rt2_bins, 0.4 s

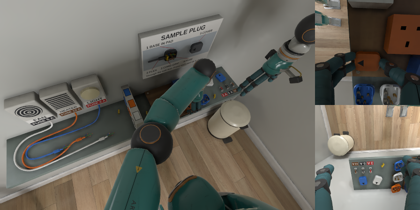R 396 -409 174, -1 -1 -100, -5 100 -1, 126, tips 0 -75 146, 12 74 147, -12 74 147. L 469 -185 27, 1 -1 -100, 100 5 1, 43, tips 0 30 145, 12 -30 146, -12 -30 146. Base. Camera 212 94 633, 43 -21 -88, -35 -93 5

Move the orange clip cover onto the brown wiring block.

0 128 128 128 128 128 128 0 128 128 128 128 128 128 128 128 128 128 128 128 128 128 128 154 128 140 130 128 118 130 128 117 130 128 128 128
